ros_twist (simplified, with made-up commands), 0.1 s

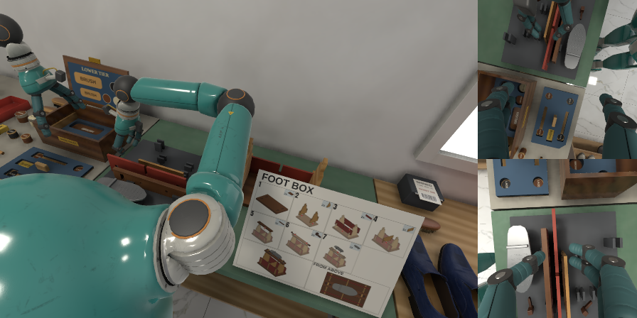R 459 95 163, 11 25 -96, 97 -22 6, 36, tips 0 -27 146, 12 26 146, -12 26 147. L 423 248 271, 1 -26 -97, -100 1 -1, 126, tips 0 75 145, 12 -74 147, -12 -74 147. Base. Camera -151 -279 711, 75 0 -66, 9 -99 11

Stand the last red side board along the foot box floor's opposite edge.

right_twist: {linear: {x: -0.001, y: 0.006, z: -0.061}, angular: {x: 0.00, y: 0.00, z: 0.00}}
right_gripper: {position: 0.036}
right_thumb: {thumb_x: 0.000, thumb_y: 0.000, thumb_z: 0.000}
right_index: {index_x: 0.000, index_y: 0.000, index_z: 0.000}
right_middle: {middle_x: 0.000, middle_y: 0.000, middle_z: 0.000}
left_twist: {linear: {x: 0.000, y: 0.000, z: 0.000}, angular: {x: 0.00, y: 0.00, z: 0.00}}
left_gripper: {position: 0.126}
left_thumb: {thumb_x: 0.000, thumb_y: 0.000, thumb_z: 0.000}
left_index: {index_x: 0.000, index_y: 0.000, index_z: 0.000}
left_middle: {middle_x: 0.000, middle_y: 0.000, middle_z: 0.000}
cmd_vel: {linear: {x: 0.000, y: 0.000}, angular: {z: 0.00}}
